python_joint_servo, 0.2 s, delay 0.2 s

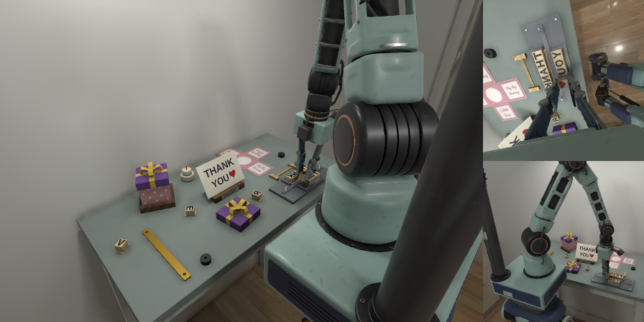R joints 40 26 -4 134 20 18 -153, 301 -238 891, 10 0 -100, -100 1 -10, 23. Torso joints 402. Base. Camera -98 383 1358, 63 -58 -51, -69 -73 -3
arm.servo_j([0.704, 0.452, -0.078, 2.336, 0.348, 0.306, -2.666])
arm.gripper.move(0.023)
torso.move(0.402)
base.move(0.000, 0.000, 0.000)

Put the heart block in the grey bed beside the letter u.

arm.servo_j([0.737, 0.497, -0.049, 2.332, 0.360, 0.265, -2.688])
arm.gripper.move(0.000)
